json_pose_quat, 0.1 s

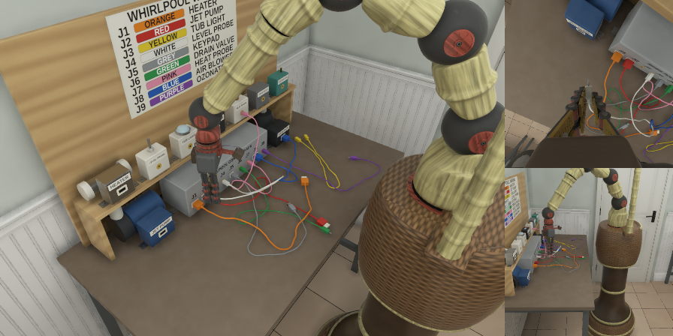R 567 291 1040, 1 0 -100, 52 -85 0, 11. Base. Camera -1 813 1777, 48 -60 -64, -78 -62 -1
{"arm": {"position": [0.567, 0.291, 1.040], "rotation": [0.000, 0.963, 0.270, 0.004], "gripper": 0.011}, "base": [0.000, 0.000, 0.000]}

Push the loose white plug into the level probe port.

{"arm": {"position": [0.575, 0.293, 1.050], "rotation": [0.001, 0.974, 0.226, 0.002], "gripper": 0.000}}
